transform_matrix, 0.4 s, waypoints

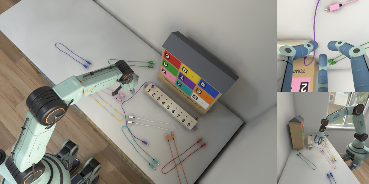R 550 -113 113, 22 -1 -98, 62 77 13, 22, tips 0 -20 147, 16 10 146, -17 10 147. Base. Camera 143 -432 1284, 31 21 -92, 58 -81 1
matrix: -0.755 0.619 0.215 0.550 0.632 0.775 -0.011 -0.113 -0.173 0.128 -0.977 0.113; gripper: 0.022; thumb: 0.000 -0.020 0.147; index: 0.016 0.010 0.146; middle: -0.017 0.010 0.147
base: 0.000 0.000 0.000

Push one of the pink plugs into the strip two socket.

matrix: -0.940 0.334 0.067 0.527 0.296 0.899 -0.322 -0.066 -0.168 -0.283 -0.944 0.107; gripper: 0.023; index: 0.017 0.010 0.147
